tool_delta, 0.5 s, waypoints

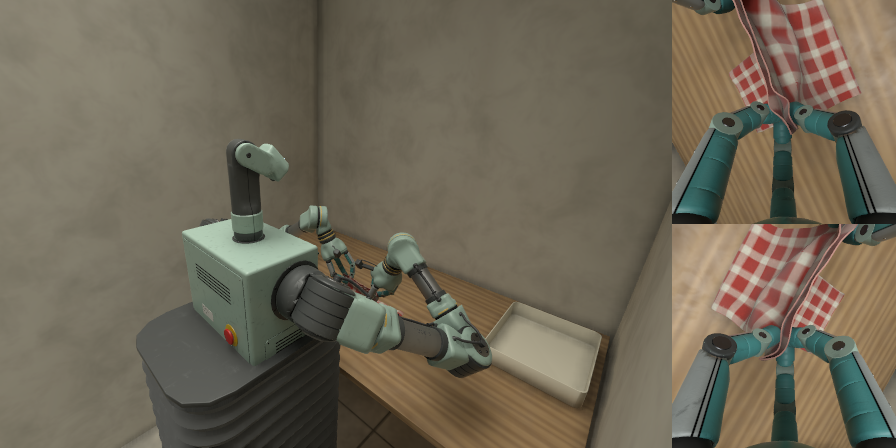R 137 565 865, -21 87 44, 68 -19 70, 1, tips 0 -11 146, 6 4 145, -5 4 144. L 49 565 955, 45 87 -19, -68 20 -71, 2, tips 0 10 146, 7 -5 146, -6 -5 144. Base. Camera 1531, 1 36 93, 100 -2 0

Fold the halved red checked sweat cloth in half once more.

R501499499499500499499t500508496i491495495m508494494 L500501499500500500498t500491495i490507493m507506495 B499500500
